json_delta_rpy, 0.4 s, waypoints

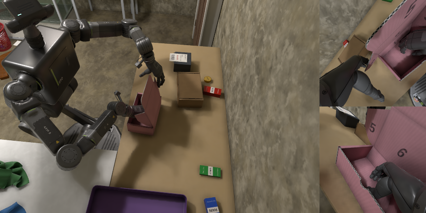R 468 11 21, 6 16 -99, 85 51 14, 26, tips 15 27 125, 21 68 125, 4 68 126, -12 69 122, -27 71 109. L 467 176 143, -34 3 -94, -94 8 34, 96, tips 15 12 123, 21 -105 124, 4 -106 125, -13 -107 122, -29 -104 102. Base. Camera 715 -625 1053, -14 57 -81, 97 25 1

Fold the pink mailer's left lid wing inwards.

{"right": {"position": {"x": -1.1, "y": -1.1, "z": -14.2}, "rotation": {"roll": 0.1, "pitch": -0.1, "yaw": -0.2}, "grip": 0.32, "thumb": {"thumb_x": 1.3, "thumb_y": -4.8, "thumb_z": 0.8}, "index": {"index_x": 0.0, "index_y": -0.6, "index_z": -0.7}, "middle": {"middle_x": 0.0, "middle_y": 0.4, "middle_z": -0.1}, "little": {"little_x": -0.1, "little_y": 0.1, "little_z": 0.0}}, "left": {"position": {"x": -47.5, "y": -28.6, "z": -15.9}, "rotation": {"roll": -1.1, "pitch": -9.1, "yaw": 1.7}, "thumb": {"thumb_x": -0.1, "thumb_y": -0.1, "thumb_z": 0.1}, "index": {"index_x": 1.0, "index_y": -3.0, "index_z": -1.0}, "middle": {"middle_x": 0.1, "middle_y": 0.2, "middle_z": -0.2}, "ring": {"ring_x": 0.0, "ring_y": -0.2, "ring_z": 0.0}, "little": {"little_x": 0.8, "little_y": 0.7, "little_z": 0.4}}, "base": {"forward": -0.2, "left": 0.0, "turn_left": 0.0}}
